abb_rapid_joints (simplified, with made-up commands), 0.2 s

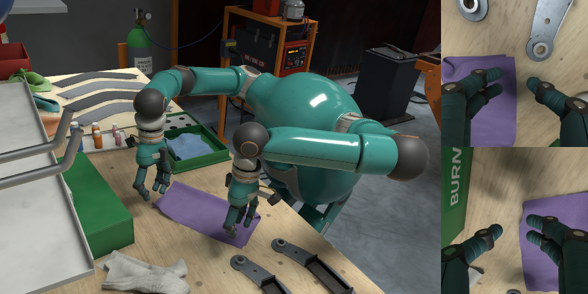R joints 129 27 -75 48 -80 95 29, 620 26 70, 3 7 -100, -93 -35 -5, 29, tips 0 -24 146, 12 23 147, -12 23 147. L joints 134 78 -94 97 -67 89 67, 520 245 70, -2 -4 -100, 93 36 -4, 29, tips 0 24 146, 12 -22 147, -12 -22 147. Torso joints 375. Base. Camera 978 697 654, -56 -66 -51, -79 61 7
T_ROB_R: MoveAbsJ [128.9,26.9,-75.4,48.0,-80.0,94.9,29.5], v10, fine, tool0;
T_ROB_R: g_MoveTo 29.2;
T_ROB_R: Set_thumb [0.0,-23.7,145.5];
T_ROB_R: Set_index [11.5,22.6,146.6];
T_ROB_R: Set_middle [-11.5,22.6,147.1];
T_ROB_L: MoveAbsJ [133.8,77.7,-93.8,97.4,-66.6,88.5,67.4], v10, fine, tool0;
T_ROB_L: g_MoveTo 29.4;
T_ROB_L: Set_thumb [0.0,24.1,145.7];
T_ROB_L: Set_index [11.5,-22.5,146.6];
T_ROB_L: Set_middle [-11.5,-22.3,147.1];
Set_torso [374.8];
Set_base [0.0,0.0,0.0];

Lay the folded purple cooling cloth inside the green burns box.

T_ROB_R: MoveAbsJ [129.6,27.9,-75.1,50.3,-79.4,95.7,33.3], v60, fine, tool0;
T_ROB_R: g_MoveTo 33.3;
T_ROB_R: Set_thumb [0.0,-25.5,145.5];
T_ROB_R: Set_index [11.5,24.4,146.6];
T_ROB_R: Set_middle [-11.5,24.5,147.0];
T_ROB_L: MoveAbsJ [134.7,77.4,-93.0,97.6,-66.8,89.3,66.2], v60, fine, tool0;
T_ROB_L: g_MoveTo 33.3;
T_ROB_L: Set_thumb [0.0,26.5,145.7];
T_ROB_L: Set_index [11.5,-25.1,146.6];
T_ROB_L: Set_middle [-11.5,-25.4,147.1];
